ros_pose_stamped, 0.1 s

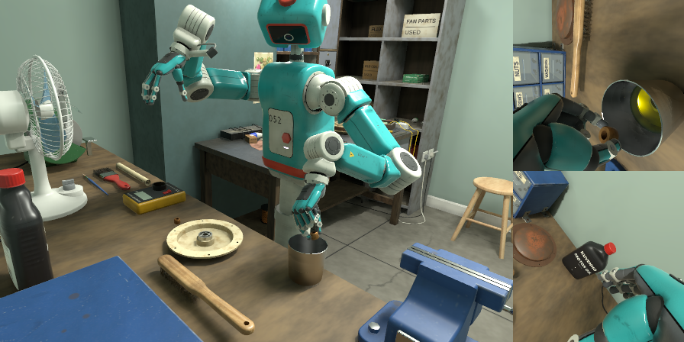R 415 3 1188, 0 0 -100, 100 0 0, 63, tips 10 -8 81, 14 69 82, 3 70 83, -8 70 80, -19 69 68. L 285 289 961, -9 44 -89, -96 20 20, 5, tips 10 -21 82, 10 -43 83, 4 -28 45, -6 -27 40, -14 -27 36. Camera 777 648 1288, -65 -69 -33, -73 68 2
right_pose: {position: {x: 0.4151, y: 0.0026, z: 1.1877}, orientation: {x: 0.707, y: 0.707, z: -0.001, w: 0.000}}
right_gripper: {position: 0.0634}
right_thumb: {thumb_x: 0.0098, thumb_y: -0.0076, thumb_z: 0.0813}
right_index: {index_x: 0.0139, index_y: 0.0694, index_z: 0.0821}
right_middle: {middle_x: 0.0026, middle_y: 0.0698, middle_z: 0.0827}
right_ring: {ring_x: -0.0083, ring_y: 0.0701, ring_z: 0.0803}
right_little: {little_x: -0.0186, little_y: 0.0686, little_z: 0.0676}
left_pose: {position: {x: 0.2849, y: 0.2886, z: 0.9612}, orientation: {x: -0.596, y: 0.770, z: 0.207, w: 0.100}}
left_gripper: {position: 0.0047}
left_thumb: {thumb_x: 0.0097, thumb_y: -0.0210, thumb_z: 0.0820}
left_index: {index_x: 0.0103, index_y: -0.0429, index_z: 0.0825}
left_middle: {middle_x: 0.0040, middle_y: -0.0285, middle_z: 0.0450}
left_ring: {ring_x: -0.0064, ring_y: -0.0270, ring_z: 0.0398}
left_little: {little_x: -0.0139, little_y: -0.0267, little_z: 0.0357}

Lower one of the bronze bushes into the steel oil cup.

right_pose: {position: {x: 0.4154, y: 0.0027, z: 1.1875}, orientation: {x: 0.707, y: 0.707, z: -0.002, w: 0.000}}
left_pose: {position: {x: 0.2850, y: 0.2891, z: 0.9572}, orientation: {x: -0.596, y: 0.770, z: 0.207, w: 0.099}}
left_gripper: {position: 0.0000}
left_thumb: {thumb_x: 0.0108, thumb_y: -0.0251, thumb_z: 0.0806}
left_index: {index_x: 0.0109, index_y: -0.0381, index_z: 0.0814}
left_middle: {middle_x: 0.0039, middle_y: -0.0285, middle_z: 0.0451}
left_little: {little_x: -0.0136, little_y: -0.0268, little_z: 0.0356}
